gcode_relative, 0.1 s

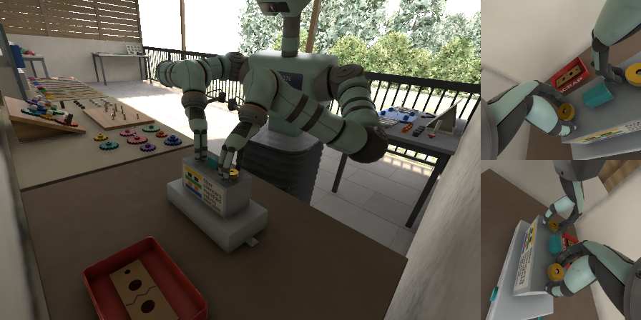R 566 24 935, 0 -1 -100, 69 72 0, 41, tips 12 12 104, 20 66 105, 5 65 105. L 585 145 934, 0 0 -100, -99 -15 0, 40, tips 13 -13 104, 20 -66 105, 6 -66 105. Base. Camera 947 408 1185, -74 -50 -44, -59 81 7

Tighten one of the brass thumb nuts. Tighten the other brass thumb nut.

T1 G91 G1 X-0.6 Y-0.8 Z-1.2 A0.0 B0.0 C0.0 S20.1
T1 M100 (thumb) 0.0 3.4 0.0
T1 M100 (index) 0.0 -4.5 0.0
T1 M100 (middle) 0.0 -4.6 0.0
T2 G91 G1 X-0.7 Y-0.3 Z-0.7 A0.0 B0.0 C0.0 S19.1
T2 M100 (thumb) 0.0 -4.4 0.0
T2 M100 (index) 0.0 3.5 0.0
T2 M100 (middle) 0.0 3.6 0.0
